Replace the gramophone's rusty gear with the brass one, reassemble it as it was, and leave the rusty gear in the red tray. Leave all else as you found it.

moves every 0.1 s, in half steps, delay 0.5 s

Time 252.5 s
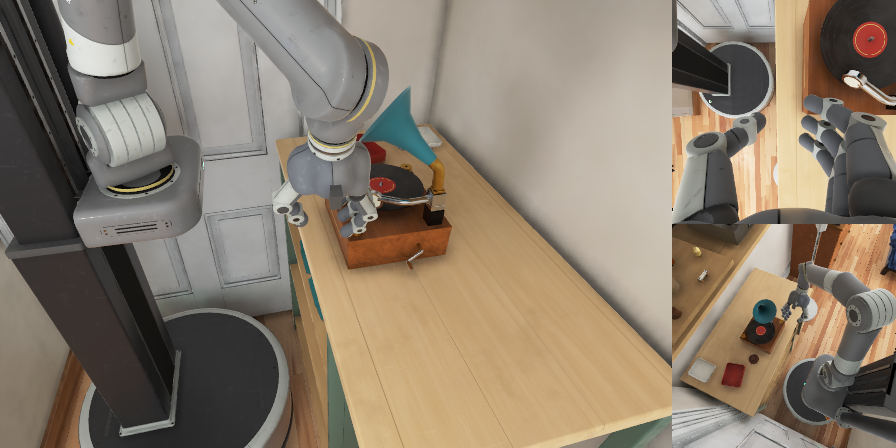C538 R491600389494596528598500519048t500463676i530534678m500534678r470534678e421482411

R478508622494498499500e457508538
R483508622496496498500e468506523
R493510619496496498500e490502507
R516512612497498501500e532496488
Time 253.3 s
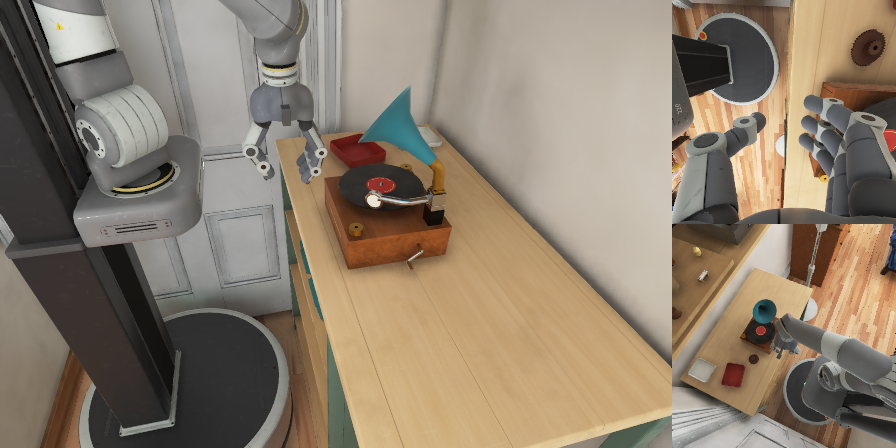C538 R476604438500600501597500523048t500463676i530534678m500534678r470534678e393483435

R586518538e621516451
R584520533
R579526529
R566534523
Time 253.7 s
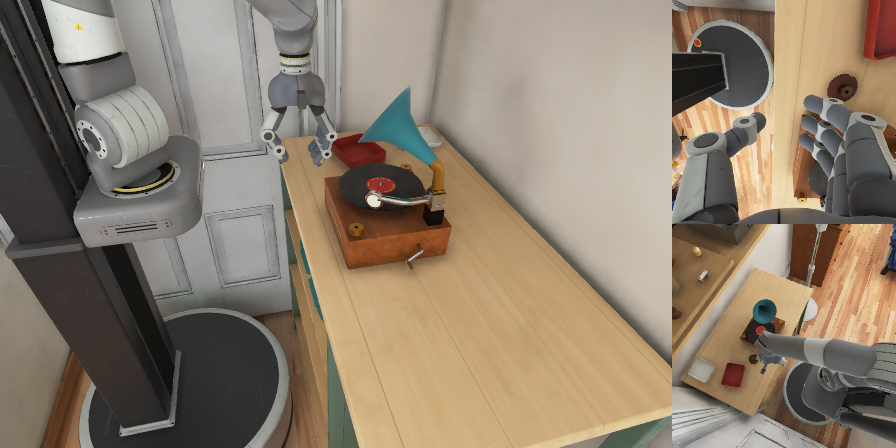C538 R486607453499600499597501524048t500463676i530534678m500534678r470534678e413481426

R542544514
R519542506
R504524500
R501506498
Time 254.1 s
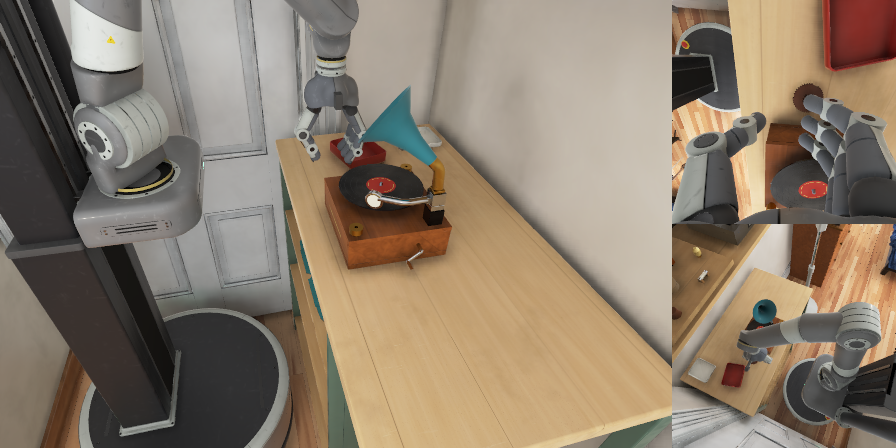C538 R503611461499600499597501525048t500463676i530534678m500534678r470534678e439486417

hold
hold
hold
hold
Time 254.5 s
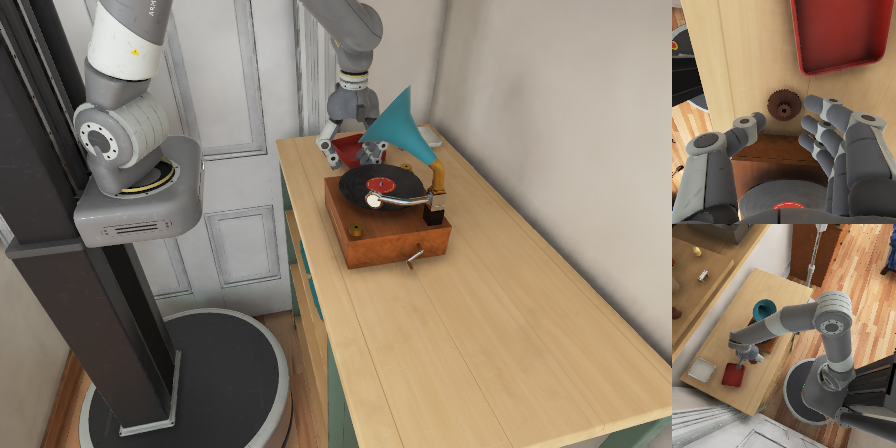C538 R511620464499600500597501525048t500463676i530534678m500534678r470534678e449490416

hold
R501522498500498500500t500505500i500496500m500494499r500496500
R499542497
R498542499
R499528502t500501500i500501500m500500501r500501500
R500514500501500498500t500508498i500497499m500497499r500497499
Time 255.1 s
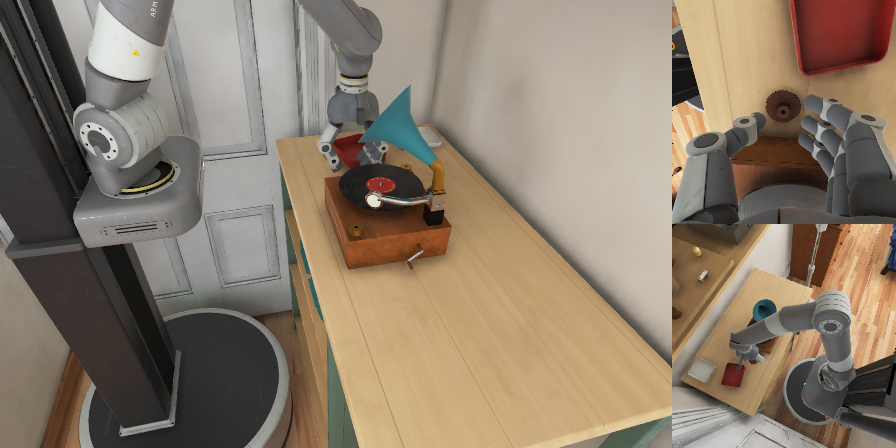C538 R511620464500600500597500525048t500463676i530534678m500534678r470534678e449490416

Rt500502500i500498500m500499500r500498500
Rt500508498i500496500m500496499r500496500
Rt500498501i500499501m500500501r500499501
Rt500504499i500499500m500498500r500499500
